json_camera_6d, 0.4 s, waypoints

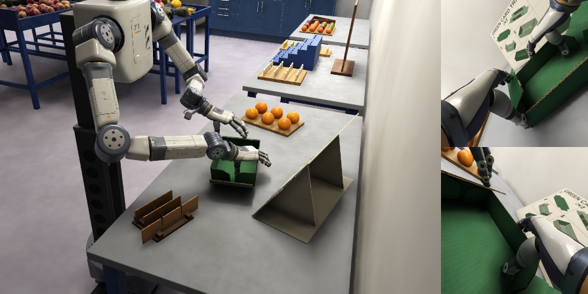R 113 82 1346, 27 74 61, 84 -49 22, 96, tips 14 -8 123, 21 103 125, 4 107 125, -12 107 122, -28 104 102. L 42 -37 1463, 36 82 45, -88 13 46, 96, tips 15 13 123, 20 -108 123, 4 -106 125, -13 -107 121, -27 -102 103. Base. Camera 1624, 4 -87 -50
{"right": {"position": [0.113, 0.082, 1.346], "rotation": [-0.468, -0.454, 0.759, 0.841, -0.493, 0.223], "gripper": 0.096, "thumb": [0.014, -0.008, 0.123], "index": [0.021, 0.103, 0.125], "middle": [0.004, 0.107, 0.125], "ring": [-0.012, 0.107, 0.122], "little": [-0.028, 0.104, 0.102]}, "left": {"position": [0.042, -0.037, 1.463], "rotation": [-0.321, 0.564, -0.761, -0.877, 0.126, 0.463], "gripper": 0.096, "thumb": [0.015, 0.013, 0.123], "index": [0.020, -0.108, 0.123], "middle": [0.004, -0.106, 0.125], "ring": [-0.013, -0.107, 0.121], "little": [-0.027, -0.102, 0.103]}, "base": [0.000, 0.000, 0.000]}

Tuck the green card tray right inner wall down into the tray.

{"right": {"position": [0.112, 0.090, 1.351], "rotation": [-0.469, -0.457, 0.756, 0.837, -0.504, 0.215], "gripper": 0.096, "thumb": [0.017, -0.008, 0.123], "index": [0.021, 0.105, 0.124], "middle": [0.004, 0.107, 0.126], "ring": [-0.013, 0.106, 0.122], "little": [-0.028, 0.105, 0.102]}, "left": {"position": [0.045, -0.023, 1.468], "rotation": [-0.386, 0.684, -0.619, -0.900, -0.134, 0.414], "gripper": 0.096, "thumb": [0.016, 0.011, 0.124], "index": [0.023, -0.105, 0.124], "middle": [0.004, -0.106, 0.125], "ring": [-0.013, -0.106, 0.121], "little": [-0.028, -0.105, 0.102]}, "base": [0.000, 0.000, 0.000]}
